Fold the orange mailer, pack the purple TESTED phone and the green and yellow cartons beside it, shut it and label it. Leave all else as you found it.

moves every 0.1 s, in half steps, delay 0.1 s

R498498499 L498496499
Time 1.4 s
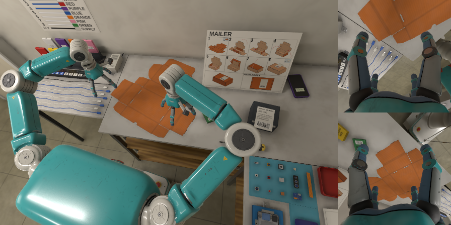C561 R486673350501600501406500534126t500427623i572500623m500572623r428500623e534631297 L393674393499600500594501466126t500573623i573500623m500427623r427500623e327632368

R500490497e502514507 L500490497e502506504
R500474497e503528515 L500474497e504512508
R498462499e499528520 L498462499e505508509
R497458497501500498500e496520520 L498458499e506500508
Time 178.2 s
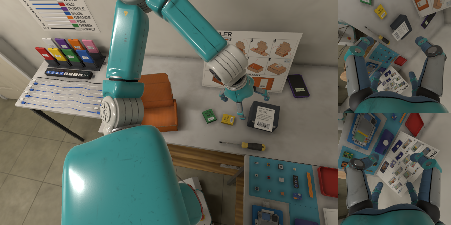C561 R576631217545588512584462461088t500449623i550500623m500551623r449500623e555595139 L543633332540591511521479596110t500562623i561500623m500438623r438500623e472560372

hold
L497498500
hold
hold
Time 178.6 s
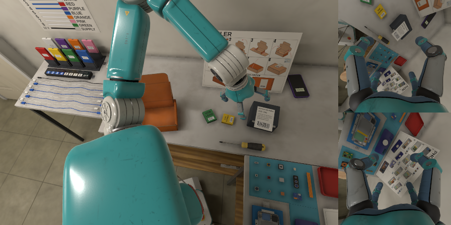C561 R576632217545588512584462461088t500449623i550500623m500551623r449500623e555596139 L544633332539591511521479596110t500562623i561500623m500438623r438500623e472560372

hold
B500500501
B500500504
B499500508
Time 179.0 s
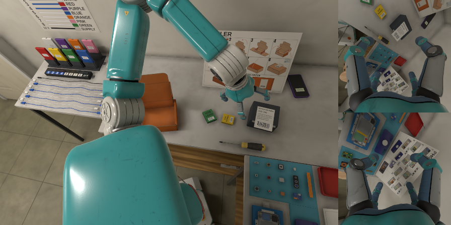C561 R578632218545588513584463461088t500449623i550500623m500551623r449500623e556596139 L544633333539591511520479596110t500562623i561500623m500438623r438500623e472560372

B499500517
B499501527
B500502533
R500498503 L499498502 B501503539
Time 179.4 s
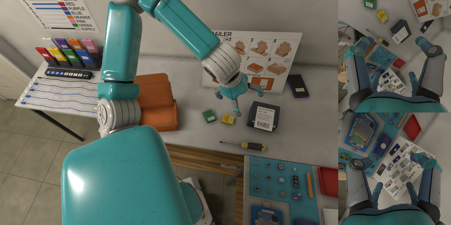C561 R579631225544588516587462467088t500449623i550500623m500551623r449500623e563596145 L538633337539591514514479597110t500562623i561500623m500438623r438500623e464560372

B502503548
L499498502 B503504554
B503506557
R500498500 B504508562
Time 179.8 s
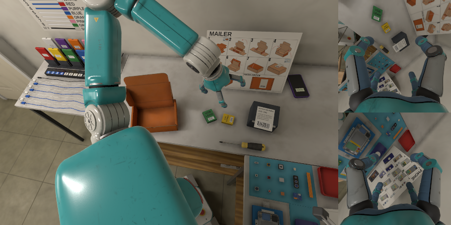C561 R582632243541588522591462481088t500449623i550500623m500551623r449500623e579596162 L524633347536591520499479598110t500562623i561500623m500438623r438500623e445560370

B505510567
L499498502 B505512568
B504514567
R498498499 B504516568
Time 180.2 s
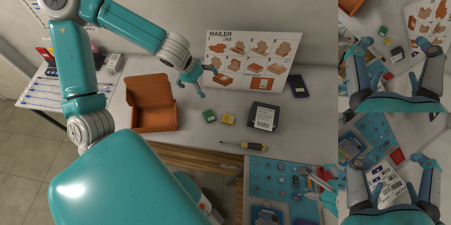C561 R583632269535588531593462502088t500449623i550500623m500551623r449500623e598596189 L502633357531591527477480595110t500562623i561500623m500438623r438500623e420560362

L498498499 B505519571
B505521574
B505524569
B504527564
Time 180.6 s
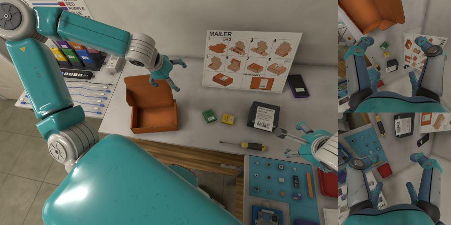C561 R576632299526588539589462526088t500449623i550500623m500551623r449500623e612596226 L476633363522591534453480586110t500562623i561500623m500438623r438500623e395560346

B504530561
B504533560
L499498502 B503535559
B503537557
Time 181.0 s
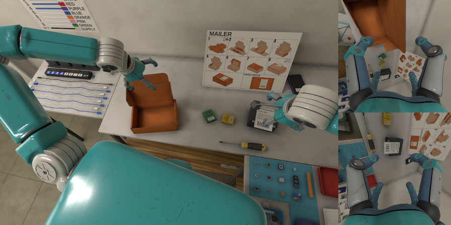C561 R564632325516588544580463547088t500449623i550500623m500551623r449500623e616596263 L451633363514591539433480572110t500562623i561500623m500438623r438500623e377560328

B502540552
B502542549
B501545545
B500547541
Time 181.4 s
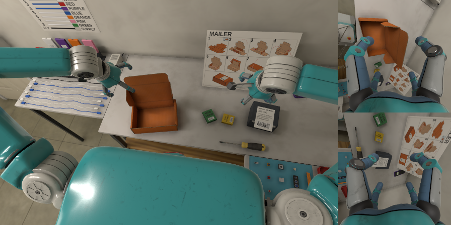C561 R549632345506588546569463562088t500449623i550500623m500551623r449500623e613596295 L430633359505591541420480556110t500562623i561500623m500438623r438500623e365560309

R500496497 B500549534
B501551535
B502552533
L499498502 B503553531
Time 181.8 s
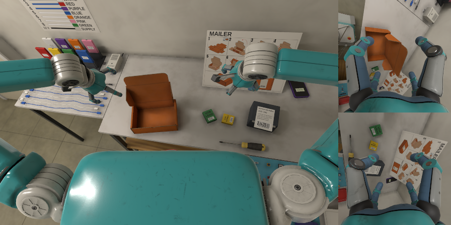C561 R539632353501588547561462569088t500449623i550500623m500551623r449500623e608596311 L420633354501591541414480547110t500562623i561500623m500438623r438500623e361560297

B505554531
B506554530
B507556506
L502500504 B506557492
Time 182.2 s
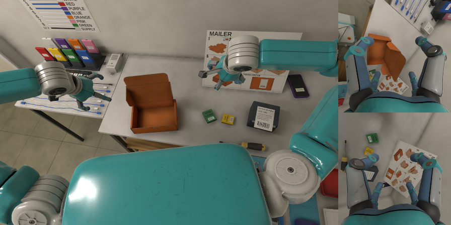C561 R530632360497588547555462575088t500449623i550500623m500551623r449500623e603596323 L411633350497591541410480539110t500562623i561500623m500438623r438500623e358560287

R507498495
hold
hold
hold
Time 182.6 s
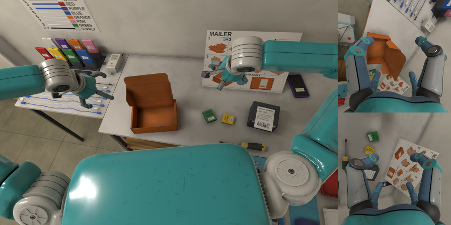C561 R533631358498588547556462573088t500449623i550500623m500551623r449500623e605596320 L413633351498591541411479541110t500562623i561500623m500438623r438500623e359560290

hold
hold
hold
hold
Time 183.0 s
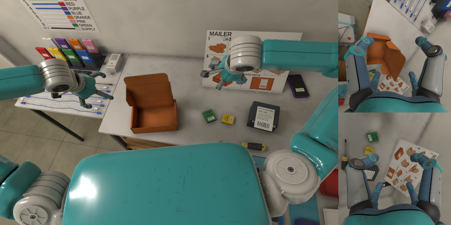C561 R532632359498588547556463574088t500449623i550500623m500551623r449500623e604596321 L413633351498591541411480541110t500562623i561500623m500438623r438500623e358560289

hold
B500500500
R500500500
R497502495
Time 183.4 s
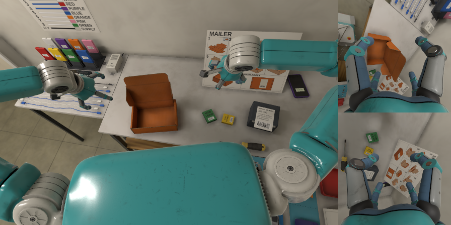C561 R530632359496588547554463575088t500449623i550500623m500551623r449500623e603596323 L411633348497591541410480539110t500562623i561500623m500438623r438500623e358560285

R508504494500502500500e504516498 L507496501500502500500e504506501
R508514499e503526500 L509498508e503512500
R503516497e500528503 L500496500e499516494
R495514496e496528507 L496492492e496518489
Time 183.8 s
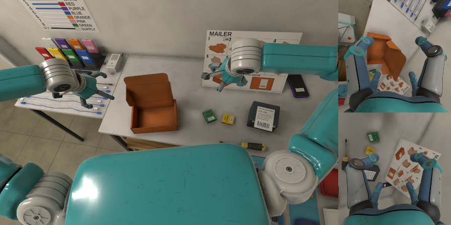C561 R533635358498589546556463574088t500449623i550500623m500551623r449500623e605600321 L414633351498591541411480541110t500562623i561500623m500438623r438500623e359562288

R494520498e495534509 L496494492e495522488
R497526503e496536507 L497496497e496524489
R499530502500498500500e498540506 L498498499500498500500e498526490
R498530499e499542504 Le499530492
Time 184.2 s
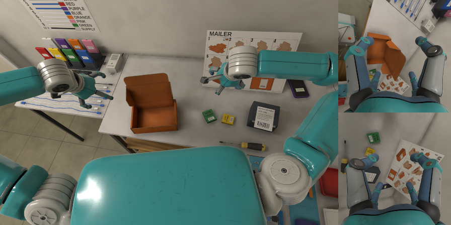C561 R532641359497589546556463574088t500449623i550500623m500551623r449500623e604608323 L413633351498591541411480541110t500562623i561500623m500438623r438500623e358567286

R500532497e498544506 Le499532492
R500534497e498544506 Le499532492
R500538500e499546504 Le499534492
R500540500e499548507 Le501536493
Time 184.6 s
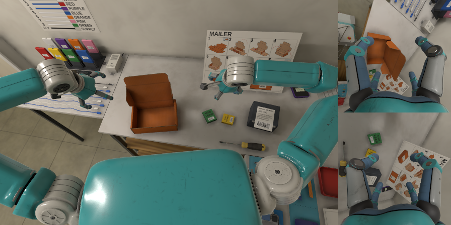C561 R532649359497588547556463574088t500449623i550500623m500551623r449500623e604618324 L413633351498591541411480540110t500562623i561500623m500438623r438500623e358575284

R501542498e499550507 L500496497e499536494
R501542498e499550507 Le501534496
R500542500e499548507 Le501534496
R500542497e499548507 Le503536497
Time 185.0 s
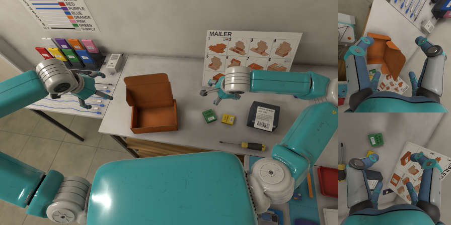C561 R532659359497588547556463574088t500449623i550500623m500551623r449500623e604629325 L413633351498591541411480540110t500562623i561500623m500438623r438500623e358582283

R500542497e499548507 Le501538498
R501540498e499548507 Le503536500
R500540500e499548507 L500498497e503536500
R498538499e498546509 Le504536501
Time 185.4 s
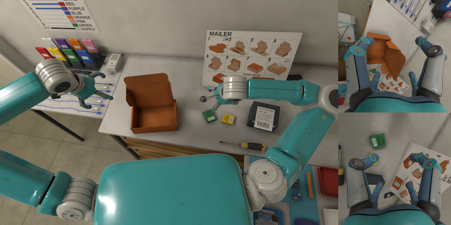C561 R532669359497588547556463574088t500449623i550500623m500551623r449500623e604640327 L413633350498591541411480540110t500562623i561500623m500438623r438500623e358591283

R500536497e498546509 Le504536501
R500534497e498546509 Le506534502
R501530498e498542509 L501498498e505534504
R500528500e498540509 Le506532505
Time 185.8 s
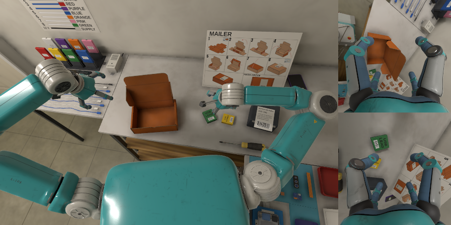C561 R532677358497588547556463574088t500449623i550500623m500551623r449500623e603649329 L413633351498591541411480540110t500562623i561500623m500438623r438500623e359598283

R500526500e498534509 Le505528504
R500522497e498530506 Le505522504
R500516497e498524506 Le503516503
R500514497e499520504 L500500497e503514503
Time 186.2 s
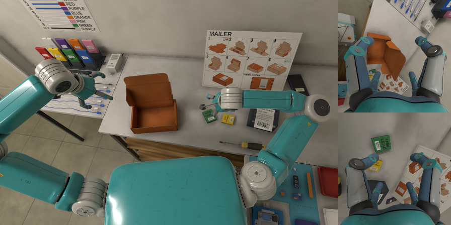C561 R532682359497588547556463574088t500449623i550500623m500551623r449500623e603656330 L413633351498591541411480540110t500562623i561500623m500438623r438500623e360603284

R501510498e499516504 Le503512503
R501506498e497514503 L501500498
hold
hold
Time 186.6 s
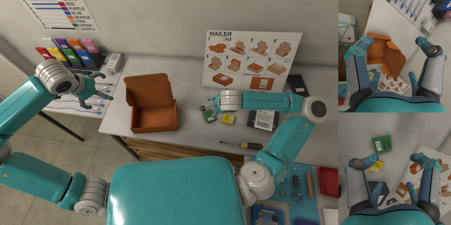C561 R532684358497588547556463574088t500449623i550500623m500551623r449500623e603659331 L413633350498591541411480540110t500562623i561500623m500438623r438500623e361605284

R503500500t500499500i501500500m500501500r499500500
R526500500496502499500t500490500i510500500m500509500r491500500e524482473
R551500501490504500500t500482500i518500500m500518500r483500500e545474449
R574500501484506500500t500481501i519500501m500519501r482500501e557482431
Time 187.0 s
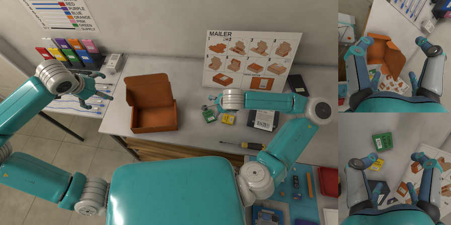C561 R538685359498590543557465575103t500441623i558500624m500558624r442500623e608656325 L413633351498591541411480540110t500562623i561500623m500438623r438500623e361605284

R593502504480506499500i515500500m500515500r486500500e555482421
R600504505477506499500t500495500i507500499e550482417
R600502505480506499500t500497499
R597502505480506499500t500499500r499500500
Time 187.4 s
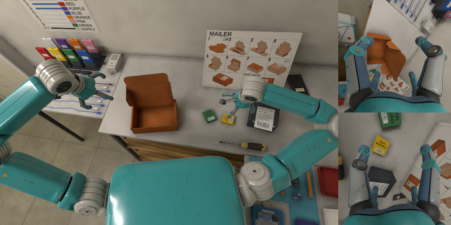C561 R559686359500596529560477577126t500428624i572500623m500573623r428500623e619652307 L413633350498591541411480540110t500562623i561500623m500438623r438500623e361605284

R599500506482506500500t500499500
R600502507483506499500
R597504508486506499500
R599504509487506500500
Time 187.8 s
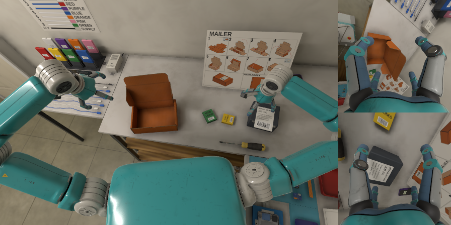C561 R580687361501599516563487576126t500427624i572500623m500573623r427500623e623648296 L413633350498591541411480540110t500562623i561500623m500438623r438500623e361605284

R599502509488506498500
R598502510490506500500
R598504513492506501500
R598506513493506499500
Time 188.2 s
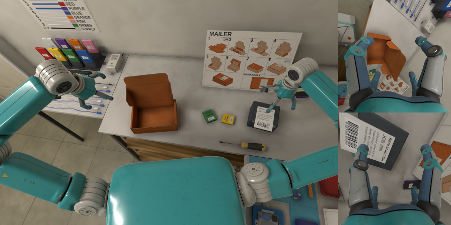C561 R602688364501600507567494574126t500427624i572500623m500573623r427500623e623646291 L413633350498591541411480540110t500562623i561500623m500438623r438500623e361605284

R598504513496504499500
R598504516496504499500
R597506518496506499500
R597510520496506499500
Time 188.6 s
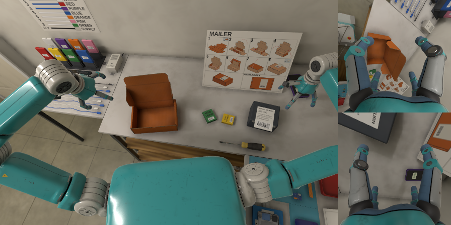C561 R623690367501600503569497572126t500427624i572500623m500573623r427500623e623649294 L413633350498591541411480540110t500562623i561500623m500438623r438500623e361605284

R595514524496504499500
R583528532496504499500
R568540540
R539544537498502499500
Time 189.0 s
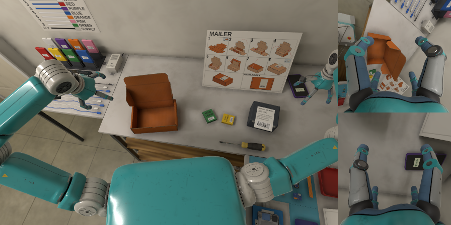C561 R641696374500600500571500570126t500427624i572500623m500573623r427500623e620657306 L413633351498591541411480540110t500562623i561500623m500438623r438500623e361605284

R515540533
R502530525
R500520518
R500508510
